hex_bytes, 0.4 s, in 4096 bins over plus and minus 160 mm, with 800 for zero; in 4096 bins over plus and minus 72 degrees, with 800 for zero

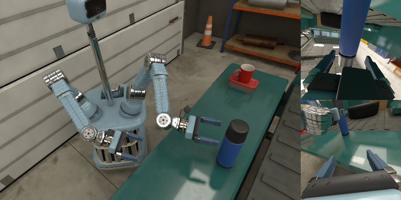R -100 726 458, 93 31 -17, -18 0 -98, 94. L 236 633 462, 95 0 -32, 32 0 95, 94. Camera 815, -4 68 73, 100 6 0

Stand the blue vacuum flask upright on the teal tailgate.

8008017FF80080080000067E8CF6D9852880805000
